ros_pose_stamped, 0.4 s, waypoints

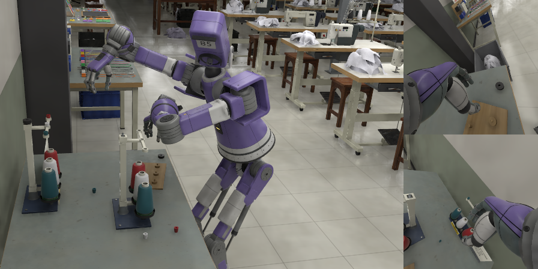R 540 -110 442, 0 0 -100, 98 20 0, 44, tips 15 17 124, 24 76 126, 6 76 125, -10 40 66. L 236 -234 141, 0 1 -100, -14 99 1, 52, tips 15 -13 124, 23 -80 125, 6 -81 125, -10 -40 66. Base. Camera 1189 1596 985, -52 -77 -37, -84 53 6
right_pose: {position: {x: 0.5405, y: -0.1105, z: 0.4419}, orientation: {x: -0.632, y: -0.775, z: 0.001, w: 0.002}}
right_gripper: {position: 0.0442}
right_thumb: {thumb_x: 0.0152, thumb_y: 0.0173, thumb_z: 0.1241}
right_index: {index_x: 0.0238, index_y: 0.0765, index_z: 0.1256}
right_middle: {middle_x: 0.0063, middle_y: 0.0765, middle_z: 0.1253}
right_ring: {ring_x: -0.0101, ring_y: 0.0400, ring_z: 0.0656}
left_pose: {position: {x: 0.2358, y: -0.2340, z: 0.1405}, orientation: {x: 0.069, y: -0.998, z: -0.003, w: 0.001}}
left_gripper: {position: 0.0524}
left_thumb: {thumb_x: 0.0152, thumb_y: -0.0132, thumb_z: 0.1239}
left_index: {index_x: 0.0233, index_y: -0.0804, index_z: 0.1254}
left_middle: {middle_x: 0.0059, middle_y: -0.0807, middle_z: 0.1249}
left_ring: {ring_x: -0.0098, ring_y: -0.0402, ring_z: 0.0660}
base: {forward: 0.0000, left: 0.0000, turn_left: 0.000}

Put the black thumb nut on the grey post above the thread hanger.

right_pose: {position: {x: 0.5403, y: -0.1103, z: 0.4423}, orientation: {x: -0.632, y: -0.775, z: 0.001, w: 0.002}}
right_gripper: {position: 0.0448}
right_thumb: {thumb_x: 0.0150, thumb_y: 0.0172, thumb_z: 0.1241}
right_index: {index_x: 0.0237, index_y: 0.0765, index_z: 0.1258}
right_middle: {middle_x: 0.0063, middle_y: 0.0766, middle_z: 0.1253}
right_ring: {ring_x: -0.0100, ring_y: 0.0402, ring_z: 0.0653}
left_pose: {position: {x: 0.1911, y: -0.2829, z: 0.0666}, orientation: {x: -0.029, y: -1.000, z: 0.002, w: -0.003}}
left_gripper: {position: 0.0525}
left_thumb: {thumb_x: 0.0154, thumb_y: -0.0129, thumb_z: 0.1239}
left_index: {index_x: 0.0233, index_y: -0.0806, index_z: 0.1254}
left_middle: {middle_x: 0.0059, middle_y: -0.0808, middle_z: 0.1250}
left_ring: {ring_x: -0.0098, ring_y: -0.0402, ring_z: 0.0661}
base: {forward: 0.0001, left: 0.0001, turn_left: 0.000}
